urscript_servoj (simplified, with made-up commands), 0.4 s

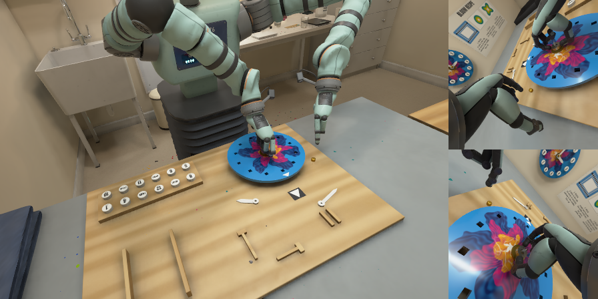R joints 123 18 -118 106 83 -72 152, 463 37 41, 0 0 -100, 99 -11 0, 14, tips 13 21 90, 14 56 91, 5 38 53. L joints 101 77 -109 120 69 -31 51, 490 192 68, 0 0 -100, -77 64 0, 48, tips 13 2 103, 12 -80 105, 5 -37 62. Torso joints 200. Base. Camera 914 -239 480, -74 25 -62, 40 91 -10
right: servoj([2.1427, 0.3143, -2.0588, 1.8457, 1.4446, -1.2545, 2.6584])
right: rq_move(212)
right: set_thumb([0.013, 0.021, 0.090])
right: set_index([0.014, 0.056, 0.091])
right: set_middle([0.005, 0.038, 0.053])
left: servoj([1.7679, 1.3430, -1.9055, 2.0903, 1.2041, -0.5437, 0.8911])
left: rq_move(103)
left: set_thumb([0.013, 0.002, 0.103])
left: set_index([0.012, -0.080, 0.105])
left: set_middle([0.005, -0.037, 0.062])
set_torso([0.200])
set_base([0.000, 0.000, 0.0000])

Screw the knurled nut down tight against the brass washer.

right: servoj([2.0758, 0.5492, -2.1102, 1.9081, 0.8401, -0.5796, 1.8118])
right: rq_move(202)
right: set_thumb([0.014, 0.018, 0.091])
right: set_index([0.014, 0.060, 0.092])
right: set_middle([0.005, 0.037, 0.061])
left: servoj([1.7712, 1.3484, -1.9067, 2.0935, 1.2075, -0.5431, 0.8869])
left: rq_move(104)
left: set_thumb([0.013, 0.002, 0.104])
left: set_index([0.013, -0.080, 0.105])
left: set_middle([0.005, -0.036, 0.062])
set_torso([0.199])
set_base([0.000, 0.000, -0.0001])
